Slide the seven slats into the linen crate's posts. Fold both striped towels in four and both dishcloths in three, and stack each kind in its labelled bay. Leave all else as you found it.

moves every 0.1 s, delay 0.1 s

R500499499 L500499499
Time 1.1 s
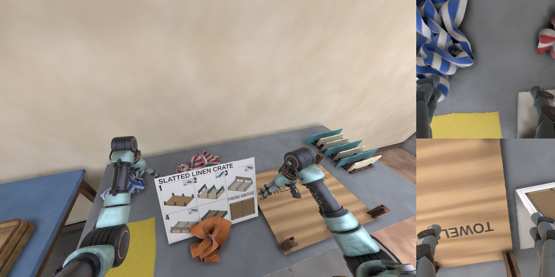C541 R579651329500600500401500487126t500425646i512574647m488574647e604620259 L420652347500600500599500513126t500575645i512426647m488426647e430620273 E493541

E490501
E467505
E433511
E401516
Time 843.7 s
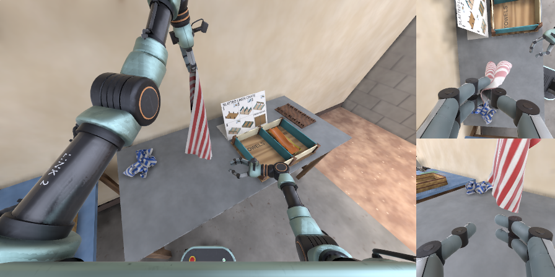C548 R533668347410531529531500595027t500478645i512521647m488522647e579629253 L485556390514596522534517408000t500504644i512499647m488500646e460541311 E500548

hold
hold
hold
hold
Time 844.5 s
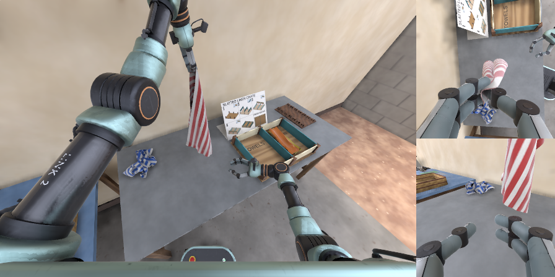C548 R533668347410531529531500595027t500478645i512521647m488522647e579629253 L485555390514596522534517408000t500504644i512499647m488500646e460541311 E500548

hold
hold
hold
hold
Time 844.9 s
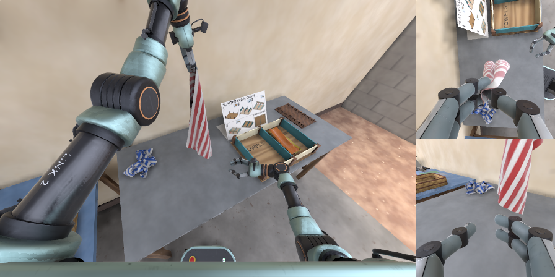C548 R533668347410531529531500595027t500478645i512521647m488522647e579629253 L485555390514596522534517408000t500504644i512499647m488500646e460541311 E500548

hold
hold
hold
hold
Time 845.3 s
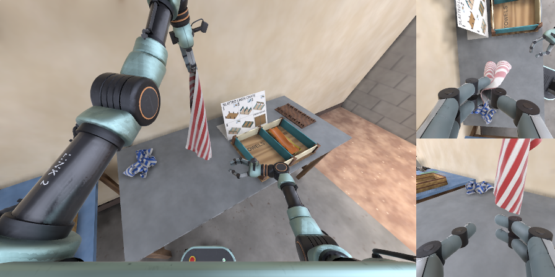C548 R533668347410531529531500595027t500478645i512521647m488522647e579629253 L485555390514596522534517408000t500504644i512499647m488500646e460541311 E500548

hold
hold
hold
hold
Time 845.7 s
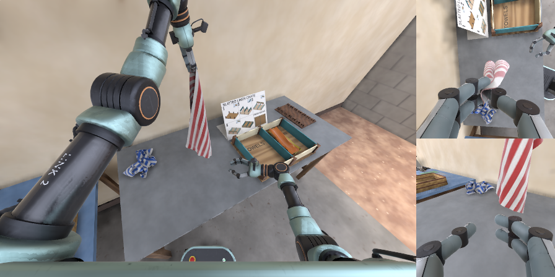C548 R533668347410531529531500595027t500478645i512521647m488522647e579629253 L485555390514596522534517408000t500504644i512499647m488500646e460541311 E500548

hold
hold
hold
hold
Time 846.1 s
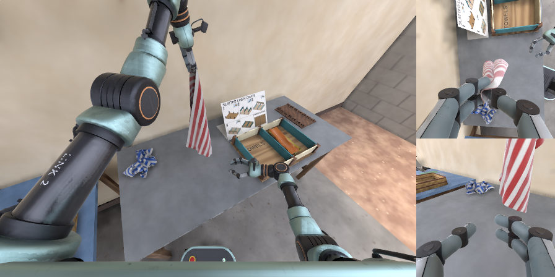C548 R533668347410531529531500595027t500478645i512521647m488522647e579629253 L485555390514596522534517408000t500504644i512499647m488500646e460541311 E500548

hold
hold
hold
hold
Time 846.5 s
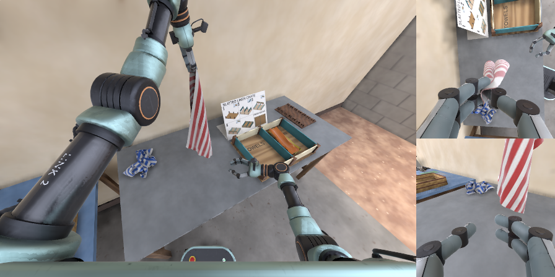C548 R533668347410531529531500595027t500478645i512521647m488522647e579629253 L485555390514596522534517408000t500504644i512499647m488500646e460541311 E500548

hold
hold
hold
hold
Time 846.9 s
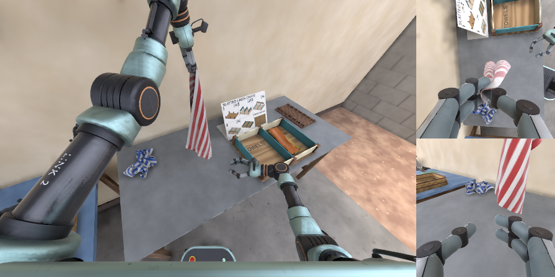C548 R533668347410531529531500595027t500478645i512521647m488522647e579629253 L485555390514596522534517408000t500504644i512499647m488500646e460541311 E500548

hold
hold
hold
hold
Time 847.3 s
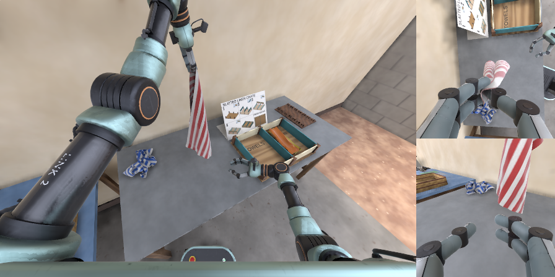C548 R533668347410531529531500595027t500478645i512521647m488522647e579629253 L485555390514596522534517408000t500504644i512499647m488500646e460541311 E500548

hold
hold
hold
hold
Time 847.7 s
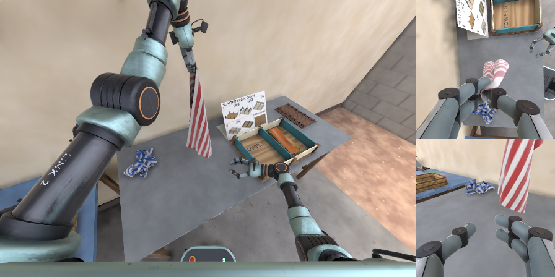C548 R533668347410531529531500595027t500478645i512521647m488522647e579629253 L485555390514596522534517408000t500504644i512499647m488500646e460541311 E500548

hold
hold
hold
hold
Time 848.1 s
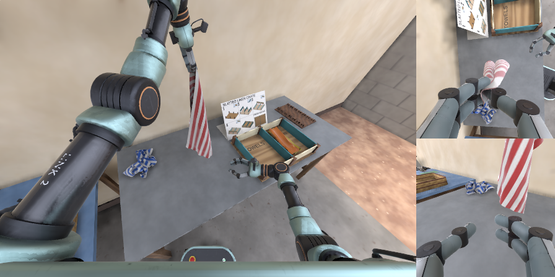C548 R533668347410531529531500595027t500478645i512521647m488522647e579629253 L485555390514596522534517408000t500504644i512499647m488500646e460541311 E500548

hold
hold
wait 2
L500499498499497499500
L500499498499494499500
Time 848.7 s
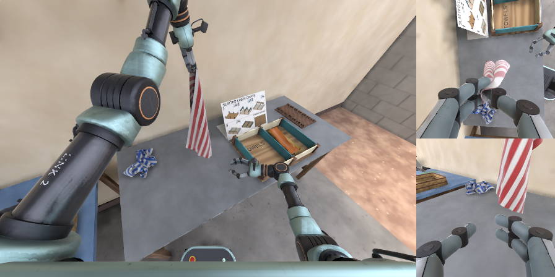C548 R533668347410531529531500595027t500478645i512521647m488522647e579629253 L485555390514596522534517408000t500504644i512499647m488500646e460541311 E500548

L499499499499489498500
L499499498498485496500
L499499498497480495500
L499499498497477495500
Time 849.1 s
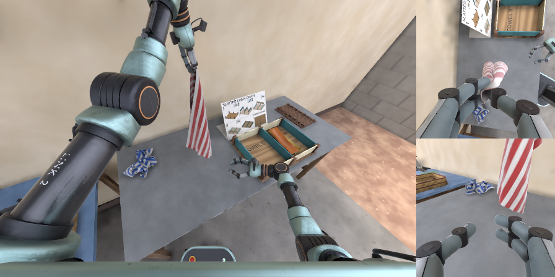C548 R533668347410531529531500595027t500478645i512521647m488522647e579629253 L485555390514596522548513413000t500504644i512499647m488500646e460540311 E500548

L500499498496475494500
L500500498496474494500
L499499499497475494500
L499499499497475494500
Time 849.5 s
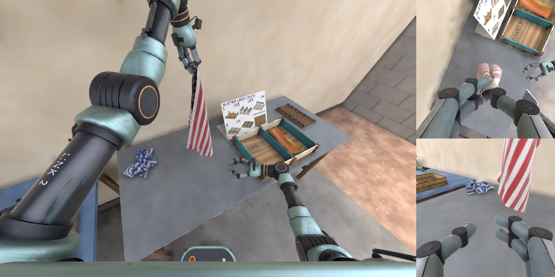C548 R533668347410531529531500595027t500478645i512521647m488522647e579629253 L485555390514597522577504436000t500504644i512498647m488501645e460540311 E500548

L499499498496475494500
L500499498496475494500m500520488
L500499498497474494500
L500499498497475494500
